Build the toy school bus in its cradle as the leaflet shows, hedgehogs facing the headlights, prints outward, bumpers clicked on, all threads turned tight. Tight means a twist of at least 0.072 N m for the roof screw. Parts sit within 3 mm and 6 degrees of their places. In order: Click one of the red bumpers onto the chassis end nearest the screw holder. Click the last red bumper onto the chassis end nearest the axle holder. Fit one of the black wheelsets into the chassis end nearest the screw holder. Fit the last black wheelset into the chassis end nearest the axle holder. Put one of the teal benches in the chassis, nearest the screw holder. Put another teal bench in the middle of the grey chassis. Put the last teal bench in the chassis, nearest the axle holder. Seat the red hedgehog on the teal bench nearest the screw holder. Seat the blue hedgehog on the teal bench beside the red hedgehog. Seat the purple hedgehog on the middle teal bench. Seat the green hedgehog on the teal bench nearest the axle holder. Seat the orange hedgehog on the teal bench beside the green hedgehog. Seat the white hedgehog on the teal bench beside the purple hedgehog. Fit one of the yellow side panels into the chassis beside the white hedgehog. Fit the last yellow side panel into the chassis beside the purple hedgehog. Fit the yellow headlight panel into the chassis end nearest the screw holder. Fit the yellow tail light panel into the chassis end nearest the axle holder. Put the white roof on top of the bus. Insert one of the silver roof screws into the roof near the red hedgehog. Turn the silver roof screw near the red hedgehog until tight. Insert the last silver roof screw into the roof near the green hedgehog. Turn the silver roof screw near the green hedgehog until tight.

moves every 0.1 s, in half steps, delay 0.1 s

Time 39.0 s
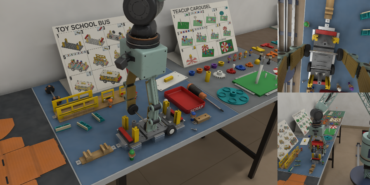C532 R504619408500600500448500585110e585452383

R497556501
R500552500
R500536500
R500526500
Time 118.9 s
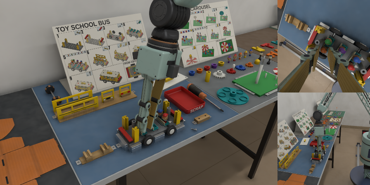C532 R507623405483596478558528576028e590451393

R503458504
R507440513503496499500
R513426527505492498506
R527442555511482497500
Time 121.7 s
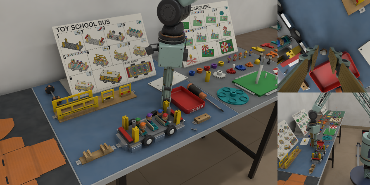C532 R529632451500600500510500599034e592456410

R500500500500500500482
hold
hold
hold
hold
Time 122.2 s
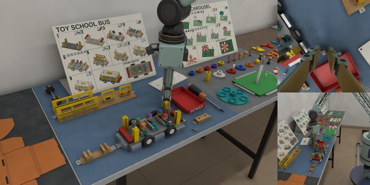C532 R529632451500600500510500599021e592456410

hold
hold
hold
R500488500
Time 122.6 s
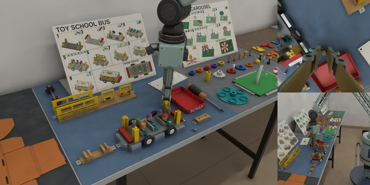C532 R529632451500600501510500599020e592456410

R499468497500498500500
R498436492500488500500
R494416486500476500500
R490418468498448499500
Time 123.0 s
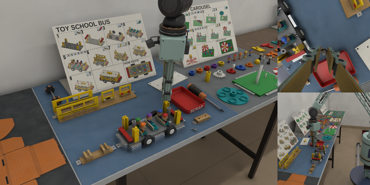C532 R529622450499600501504499600020e595452407

R483436452499424497500
R480460444499412497500
R480478440499408497500
R479492441498408499500
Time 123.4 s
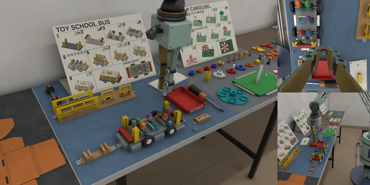C532 R525610440500600501451499587020e601445398

R479498441497408501500
R481500442497410501500
R481500442497410501500
R481500442498408499500
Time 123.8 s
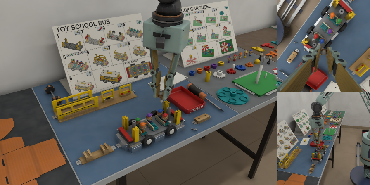C532 R521609428500600501407499537020e599444391

R480500444498408499500
R480502444497412501500
R481504447497416501500
R486512458497434501500
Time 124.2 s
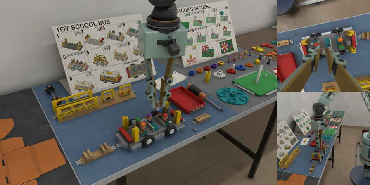C532 R517610416500600501404500471020e597444385

R491522475497460501500
R497522489497482501500
R499512497
hold
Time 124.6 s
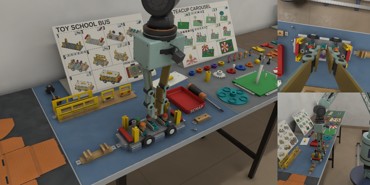C532 R515614411500600500415500447020e594445383

hold
hold
R500516500
R500532500
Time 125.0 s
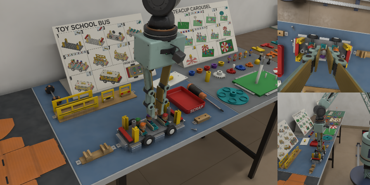C532 R515614411500600500415500447020e594445383

R498540499
R500534500
R500528500
R500520500
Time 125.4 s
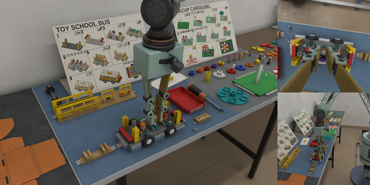C532 R515621411500600500415500447020e589449385

R500510500
hold
hold
R499502502
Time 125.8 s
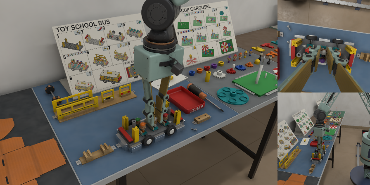C532 R515622411500600500415500447020e589449385

R499496502
R500492500
R500488500
R500490500502500501500
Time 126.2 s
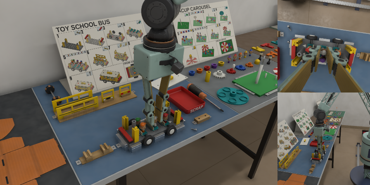C532 R515621411500600500415500447020e589449385

hold
hold
hold
R498506499
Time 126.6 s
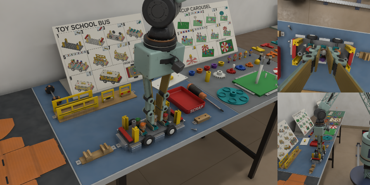C532 R515620411500600500415500447020e590448384

R498512499
R500514500
R500512500
R500508500
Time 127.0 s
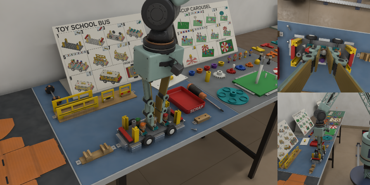C532 R515622411500600500415500447020e589449385

hold
hold
R500502500
R500496500
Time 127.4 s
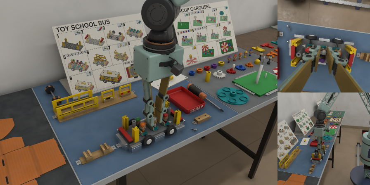C532 R515622411500600500415500447020e589449385

R502492501
R502486501
R500490500
hold
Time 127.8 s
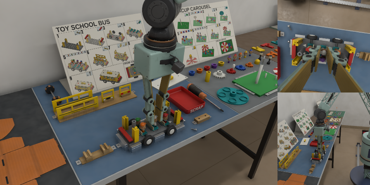C532 R515620411499600500415500447020e590448384

hold
hold
R500506500
R502512501
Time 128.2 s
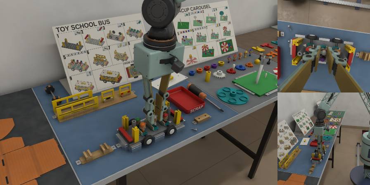C532 R515620411500600500415500447020e590448384

R502514501
R502512501
R500508500
hold
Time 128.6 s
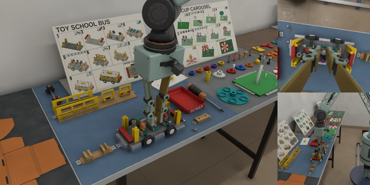C532 R515622411499600500415500447020e589449385

R500508500
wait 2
R500502500
R500496500
R500492500
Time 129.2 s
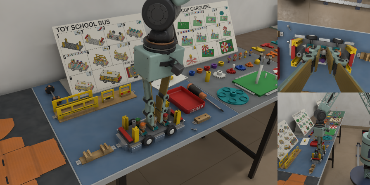C532 R515622411500600500415500447020e589449385

R500488500
R498490499
hold
hold
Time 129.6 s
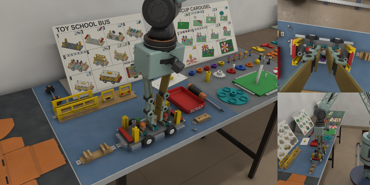C532 R515620411499600500415500447020e590448384

hold
R500506500
R498512499
R498516499
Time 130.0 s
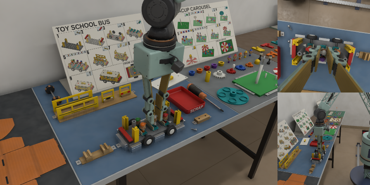C532 R515620411500600500415500447020e590448384

R500514500
hold
hold
hold
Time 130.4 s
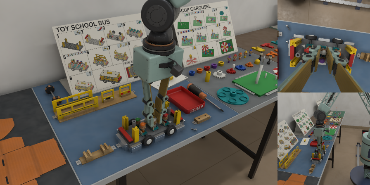C532 R515623411500600500415500447020e588450385

hold
R500502500500500500510
R500502500500500500504
R500496500
